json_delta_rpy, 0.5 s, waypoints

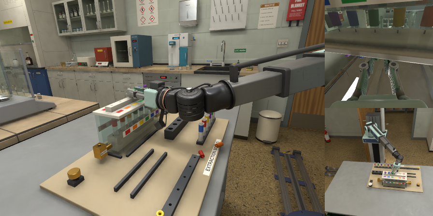R 815 408 1054, 97 -25 1, 25 97 1, 20. Base. Camera 457 888 1193, 44 -84 -32, -89 -45 -3

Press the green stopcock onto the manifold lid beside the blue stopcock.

{"arm": {"position": {"x": -0.4, "y": -0.1, "z": -1.6}, "rotation": {"roll": -0.1, "pitch": 0.5, "yaw": 0.0}, "grip": 0.36}, "base": {"forward": 0.0, "left": -0.1, "turn_left": 0.0}}
